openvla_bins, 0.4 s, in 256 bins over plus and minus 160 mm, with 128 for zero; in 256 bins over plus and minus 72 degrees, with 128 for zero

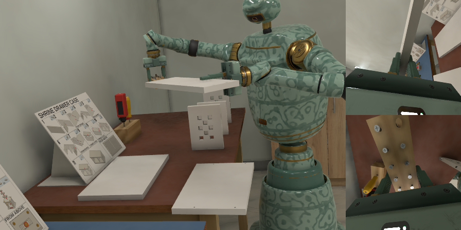R -80 -174 2083, 12 97 21, 97 -16 20, 60. L 103 -106 1342, -95 16 -28, 11 98 19, 17. Base. Camera 1297, -11 -97 -21

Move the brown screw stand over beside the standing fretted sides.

128 128 128 128 128 128 114 128 128 128 128 128 128 0 100 180 110
